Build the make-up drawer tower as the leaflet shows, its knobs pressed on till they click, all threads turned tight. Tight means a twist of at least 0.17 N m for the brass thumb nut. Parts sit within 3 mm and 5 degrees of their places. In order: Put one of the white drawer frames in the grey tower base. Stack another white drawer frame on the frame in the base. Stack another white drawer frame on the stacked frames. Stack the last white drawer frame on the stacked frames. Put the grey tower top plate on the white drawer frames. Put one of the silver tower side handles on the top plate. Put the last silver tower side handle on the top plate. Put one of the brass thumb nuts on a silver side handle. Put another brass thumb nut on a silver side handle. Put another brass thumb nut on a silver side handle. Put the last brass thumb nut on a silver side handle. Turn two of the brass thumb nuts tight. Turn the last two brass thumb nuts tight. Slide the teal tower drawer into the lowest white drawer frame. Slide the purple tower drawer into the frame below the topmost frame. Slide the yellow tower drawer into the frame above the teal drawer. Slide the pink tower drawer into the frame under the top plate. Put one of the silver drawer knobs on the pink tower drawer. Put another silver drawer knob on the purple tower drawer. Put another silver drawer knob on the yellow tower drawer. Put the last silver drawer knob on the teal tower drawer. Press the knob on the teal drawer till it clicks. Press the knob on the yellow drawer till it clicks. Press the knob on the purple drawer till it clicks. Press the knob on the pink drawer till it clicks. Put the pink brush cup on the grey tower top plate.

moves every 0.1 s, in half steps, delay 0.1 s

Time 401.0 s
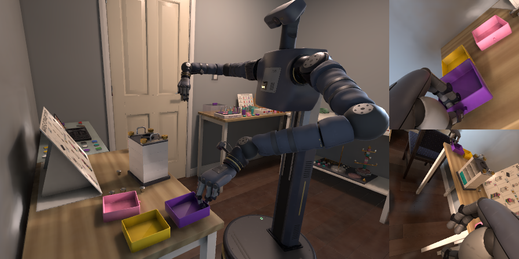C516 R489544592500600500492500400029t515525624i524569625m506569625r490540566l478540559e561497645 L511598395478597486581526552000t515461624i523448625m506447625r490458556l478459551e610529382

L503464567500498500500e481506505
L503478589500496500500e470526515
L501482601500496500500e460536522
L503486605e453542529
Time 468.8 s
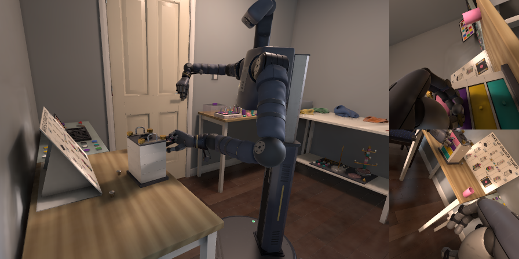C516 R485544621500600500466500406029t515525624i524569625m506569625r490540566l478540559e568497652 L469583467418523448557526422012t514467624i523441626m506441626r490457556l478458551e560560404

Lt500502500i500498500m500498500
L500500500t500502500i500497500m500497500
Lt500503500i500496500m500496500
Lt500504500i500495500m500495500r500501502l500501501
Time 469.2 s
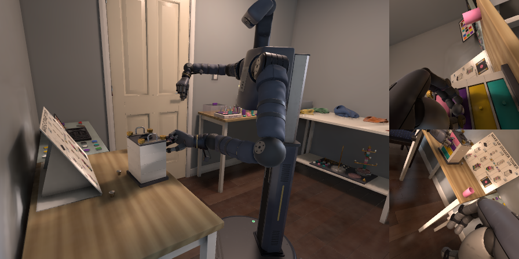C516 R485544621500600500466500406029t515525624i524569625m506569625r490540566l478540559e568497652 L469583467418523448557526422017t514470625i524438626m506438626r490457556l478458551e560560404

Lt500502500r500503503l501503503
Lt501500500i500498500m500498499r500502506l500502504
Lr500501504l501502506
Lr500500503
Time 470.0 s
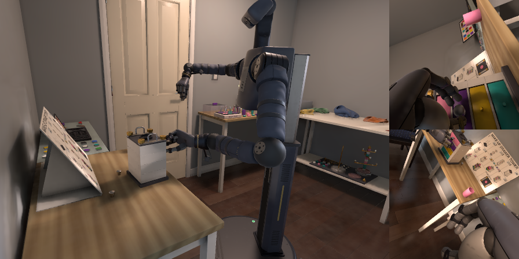C516 R485544621500600500466500406029t515525624i524569625m506569625r490540566l478540559e568497652 L471583469418524448557526422023t515472625i524434626m506434625r490460563l479461559e560560404

L549500470512492497500r500500502
L556502437519488495500r500500502
L557502415523486493500e542446441
L557502410526484493500e537436440
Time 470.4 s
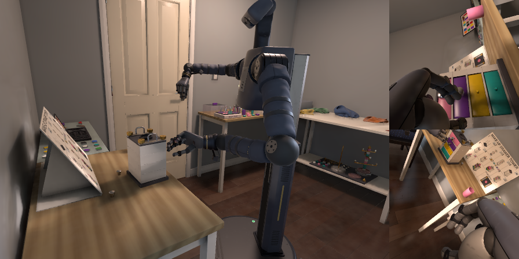C516 R485544621500600499466499406029t515525624i524569625m506569625r490540566l478540559e568497652 L482584460422532446562532429028t515475625i524431626m507431625r490460566l479461560e568557399

L549502413526482493500e531434448
L540504422526482493500e522438456
L525504430526482493500
L512502438527482491500
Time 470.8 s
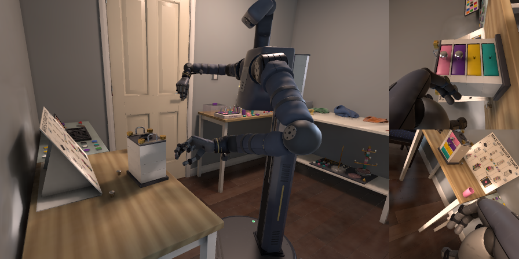C516 R485544621500600500466500406029t515525624i524569625m506569625r490540566l478540559e568497652 L492585442431547445572541444028t515475625i524431626m507431625r490460566l479461560e574542387

L498502445527480491500
L486504453529480492500
L477502458530480491500
L473502460530480491500
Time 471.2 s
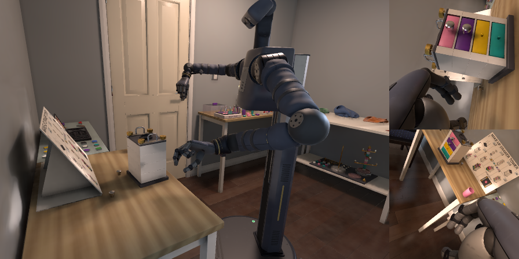C516 R485544621500600500466500406029t515525624i524569625m506569625r490540566l478540559e568497652 L491586431442562448581546464028t515475625i524431626m507431625r490460566l479461560e574534382

L470502461530480491500
L470504461530480491500
L470504461530480491500
L470504461530480491500
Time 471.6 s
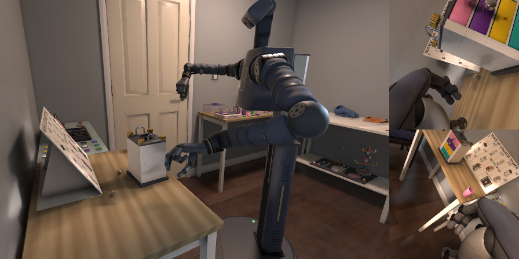C516 R485544621500600500466500406029t515525624i524569625m506569625r490540566l478540559e568497652 L485588423454577456588546487028t515475625i524431626m507431625r490460566l479461560e572529380

L470504461530482491500
L470504461530482491500
L471504459530480491500
L473504460532480492500
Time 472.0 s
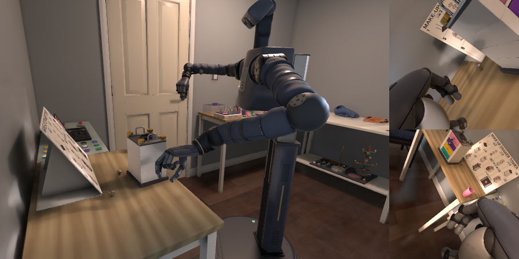C516 R485544621500600500466500406029t515525624i524569625m506569625r490540566l478540559e568497652 L479589415465588469591540510028t515475625i524431626m507431625r490460566l479461560e570523378

L469504462532480492500
L463504466530482491500
L454504474529482492500
L443504482527482491500
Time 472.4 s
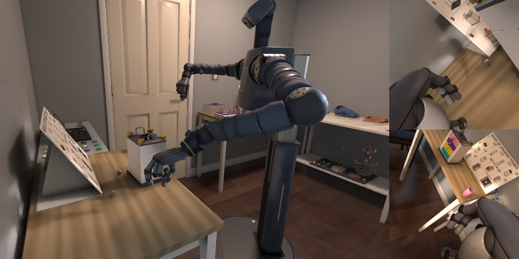C516 R485544621500600500466500406029t515525624i524569625m506569625r490540566l478540559e568497652 L472590408474596486591529531028t515475625i524431626m507431625r490460566l479461560e568520377

L430506495527482491500e462544518
L418504506526482493500
L408506516526484493500
L400506523526484493500
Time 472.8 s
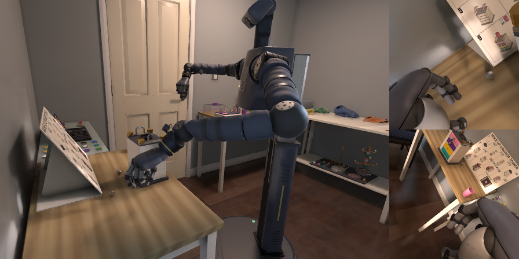C516 R485544621500600500466500406029t515525624i524569625m506569625r490540566l478540559e568497652 L457591408480598503587516547028t515475625i524431626m507431625r490460566l479461560e560529381

L402504524523486493500
L413504523519486495500
L434504519515490497500
L456502513511492499500
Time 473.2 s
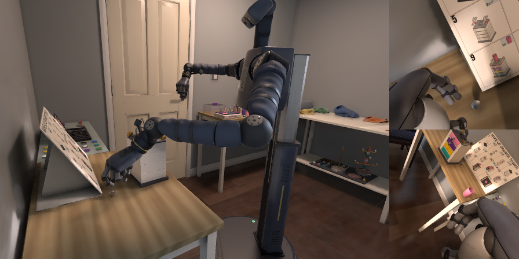C516 R484544621500600500466500406029t515525624i524569625m506569625r490540566l478540559e568497652 L437593414484597518582503557028t515475625i524431626m507431625r490460566l479461560e544541392

L478500505506496499500
hold
L498498499
hold
hold
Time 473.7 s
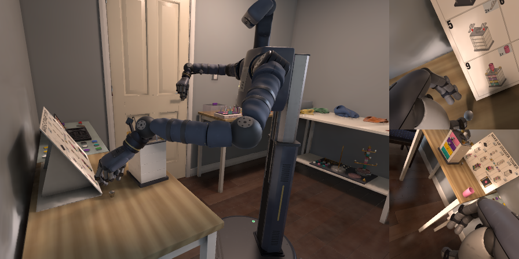C516 R485544621500600500466500406029t515525624i524569625m506569625r490540566l478540559e568497652 L433593415485597521581500559028t515475625i524431626m507431625r490460566l479461560e538543397

L499514502
L498528503
L498542506
L498546506
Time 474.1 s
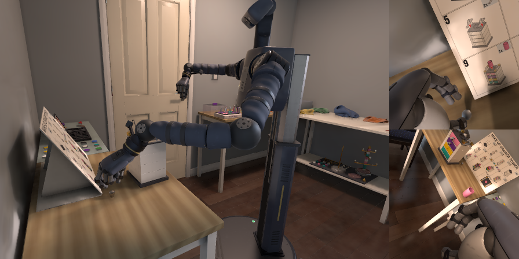C516 R485544621500600500466500406029t515525624i524569625m506569625r490540566l478540559e568497652 L432596416485597521581500559028t515475625i524431626m507431625r490460566l479461560e538544398

L498544506
L498534503e495506509
L499522502
L500510500
